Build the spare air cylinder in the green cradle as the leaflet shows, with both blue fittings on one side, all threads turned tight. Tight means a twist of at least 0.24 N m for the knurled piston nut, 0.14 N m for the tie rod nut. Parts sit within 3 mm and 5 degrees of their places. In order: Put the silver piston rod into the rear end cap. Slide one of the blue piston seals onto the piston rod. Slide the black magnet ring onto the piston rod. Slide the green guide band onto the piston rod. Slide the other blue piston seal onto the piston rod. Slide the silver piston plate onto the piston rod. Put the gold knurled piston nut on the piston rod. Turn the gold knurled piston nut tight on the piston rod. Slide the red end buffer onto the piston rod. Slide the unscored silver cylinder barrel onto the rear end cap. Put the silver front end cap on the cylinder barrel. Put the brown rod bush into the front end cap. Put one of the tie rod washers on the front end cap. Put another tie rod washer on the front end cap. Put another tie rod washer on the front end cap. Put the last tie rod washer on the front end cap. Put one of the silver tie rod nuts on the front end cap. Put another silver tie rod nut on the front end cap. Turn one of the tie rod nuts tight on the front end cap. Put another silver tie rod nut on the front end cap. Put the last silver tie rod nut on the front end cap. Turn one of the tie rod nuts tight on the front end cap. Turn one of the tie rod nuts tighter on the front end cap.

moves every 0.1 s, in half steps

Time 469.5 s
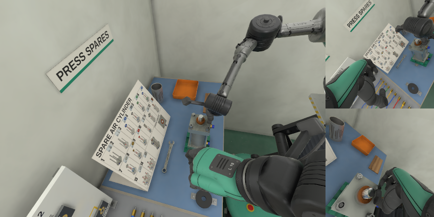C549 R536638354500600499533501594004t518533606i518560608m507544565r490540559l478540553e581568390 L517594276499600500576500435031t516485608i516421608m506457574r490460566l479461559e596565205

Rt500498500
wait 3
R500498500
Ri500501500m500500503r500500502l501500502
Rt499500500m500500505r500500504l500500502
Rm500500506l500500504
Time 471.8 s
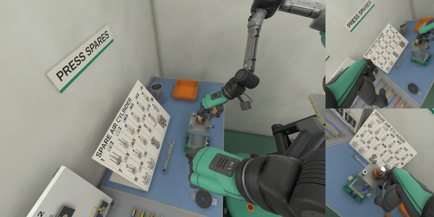C549 R535638355500600501401499511003t517534606i518561608m506543574r490540566l479539559e594552420 L517594277499600500576500435031t516485608i516421608m506457574r490460566l479461559e596565205

R500500500498504501500t501502498i501495497m500500498r500500498l500500499
R500500500500526500500t501506496i502492495m500500497r500500497l500500497
R502500499499550498500t501507496i502491495m500500497e478502464
R503498501499574498500t501508496i502490495m500500497r500500497l501500497
R504498500502588499500t500507497m500500497r500500497
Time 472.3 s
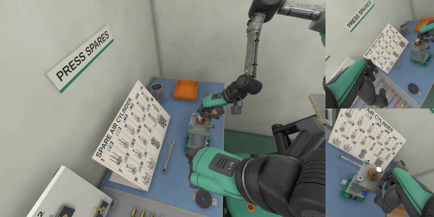C549 R535638355500600500414500551002t518535605i519559608m507543570r491540562l479539556e590553414 L516594277499600500576500435031t516485608i516421608m506457574r490460566l479461559e596565205

R504500498502592499500m500500497l500501498
R504500498502592499500m500500497r499500497l500500498e471530436
R504500498502592499500
R504500498502592499500m500500497r500501497l500501498e480532438
R503500496501592497500
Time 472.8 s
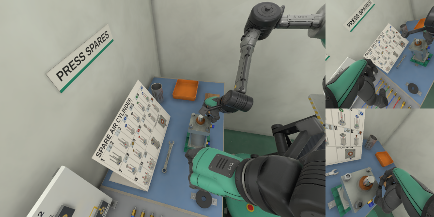C549 R535637354499600500483500599002t518535606i519559608m507544566r490540558l479541553e583562398 L516594276499600500576500435031t516485608i516421608m506457574r490460566l479461559e596565205

R503500496502588499500
R504500498500580500500t501508496m500501498r500501499l500501498
R502500499500556500500t500504498i500496498m500500499l500500499
R502500499500526500500t499500500i500501500m500500501r500500501l500500501
R503500501500496500500t500499500r500499501
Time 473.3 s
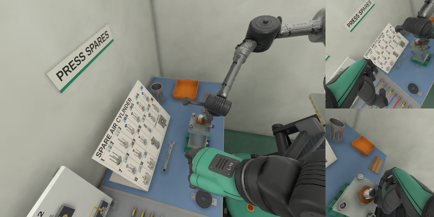C549 R536638354500600500533500594003t518534606i519559608m507544565r491541558l478541552e581569389 L516594276499600500576500435031t516485608i516421608m506457574r490460566l479461559e596564205

R503500501500474500500t500498500i500502500
R501498502498452501500t500497500i500503500
R499498503498428501500
R497498504498414501500i500502500m500500502r500500501l500499501
R499500503499410503500i499501500m500499505r500500504e512462550
